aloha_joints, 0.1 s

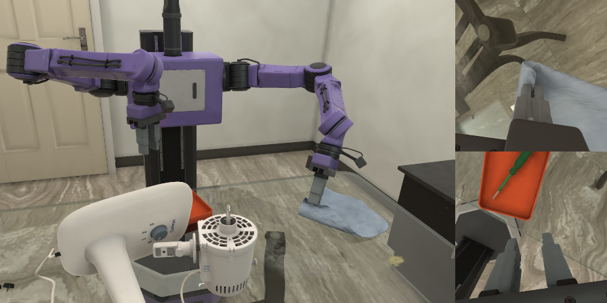R joints 117 42 78 109 75 109 -12, 452 -130 923, 0 0 -100, 66 -75 0, 29. L joints 102 57 67 84 -51 -64 -103, 618 292 798, 28 -34 -90, -57 69 -44, 2. Torso joints 608. Camera 1363 -193 1300, -88 27 -40, 28 96 3
[1.777, 0.996, 1.177, 1.468, -0.897, -1.119, -1.802, 0.02, 2.034, 0.739, 1.361, 1.898, 1.313, 1.901, -0.214, 0.31, 0.608]

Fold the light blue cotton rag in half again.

[1.741, 1.208, 1.222, 1.601, -0.869, -0.984, -1.986, 0.03, 2.034, 0.739, 1.360, 1.898, 1.312, 1.901, -0.214, 0.31, 0.608]
